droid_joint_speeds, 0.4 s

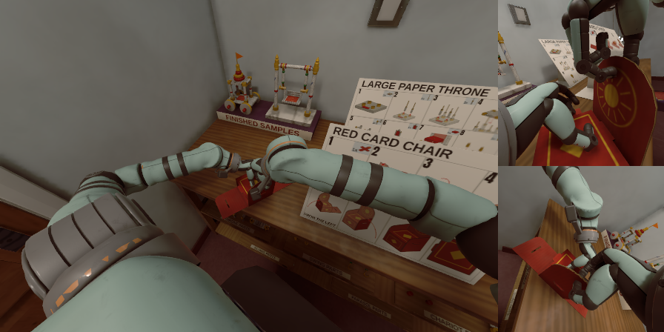R joints 91 4 -73 90 78 -75 61, 350 233 131, -2 -4 -100, 38 92 -4, 0, tips 15 27 90, 17 38 87, 5 38 53. L joints -1 65 -11 116 119 -40 -5, 393 243 68, -7 -66 -75, -90 36 -24, 27, tips 14 -12 90, 13 -66 92, 5 -37 62. Torso joints 220. Base. Head 39 44. Camera 133 52 558, 45 45 -77, 62 -78 -10

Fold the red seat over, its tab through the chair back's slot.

[0.09, -0.12, 0.02, -0.26, 0.23, -0.07, -0.12, 1.00, 0.000, 0.000, 0.000, 0.000, 0.000, 0.000, 0.000, 0.000, 0.000, 0.00, 0.00, 0.00, 0.00, 0.00, 0.00, 0.00, 0.66, 0.000, 0.000, 0.000, 0.000, 0.000, 0.000, 0.000, 0.000, 0.000, 0.000, 0.000, 0.000, 0.000, 0.00, 0.00]
